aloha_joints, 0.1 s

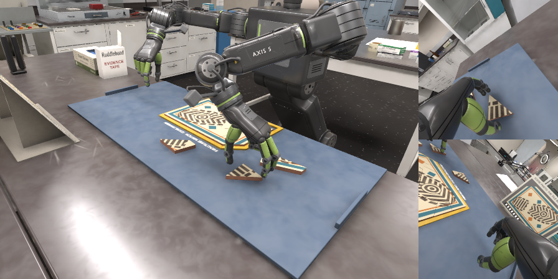R joints 97 64 -92 115 79 -59 27, 483 -215 83, 1 0 -100, 88 48 1, 30, tips 15 15 125, 15 78 125, 6 44 74, -10 40 66, -22 39 60. L joints 108 26 -126 67 93 -103 143, 548 321 42, -1 2 -100, 35 -94 -2, 70, tips 15 -4 124, 23 -90 126, 6 -89 125, -10 -40 66, -22 -39 60. Torso joints 403. Base. Camera 951 663 399, -56 -66 -49, -77 63 2
[1.878, 0.462, -2.197, 1.174, 1.631, -1.795, 2.495, 0.73, 0.015, -0.004, 0.124, 0.023, -0.090, 0.126, 0.006, -0.089, 0.125, -0.010, -0.040, 0.066, -0.022, -0.039, 0.060, 1.701, 1.114, -1.601, 2.011, 1.381, -1.024, 0.465, 0.32, 0.015, 0.015, 0.125, 0.015, 0.078, 0.125, 0.006, 0.044, 0.074, -0.010, 0.040, 0.066, -0.022, 0.039, 0.060, 0.403, 0.000, 0.000, 0.000]

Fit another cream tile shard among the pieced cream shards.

[1.858, 0.467, -2.195, 1.179, 1.621, -1.774, 2.509, 0.74, 0.015, -0.004, 0.124, 0.023, -0.090, 0.126, 0.006, -0.089, 0.125, -0.010, -0.040, 0.066, -0.021, -0.039, 0.060, 1.701, 1.115, -1.601, 2.011, 1.381, -1.024, 0.465, 0.31, 0.015, 0.016, 0.125, 0.015, 0.077, 0.126, 0.006, 0.044, 0.074, -0.010, 0.040, 0.065, -0.021, 0.039, 0.060, 0.403, 0.000, 0.000, 0.000]
